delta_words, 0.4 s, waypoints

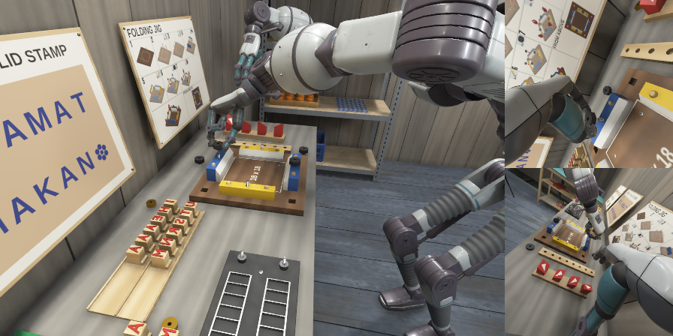R -1 269 1169, 0 100 -1, -35 -1 -94, 119, tips 22 -35 139, 30 150 140, 6 151 141. L -95 369 795, -23 87 -44, 89 1 -46, 15, tips 21 -33 153, 23 -81 155, 9 -56 79. Camera 479, 1 50 87, 100 -1 0

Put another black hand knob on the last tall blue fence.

R right 0t500500500i500500500m500500500 L down 2 near 1 tipaway 0 close 15t501491498i501509498m500500500
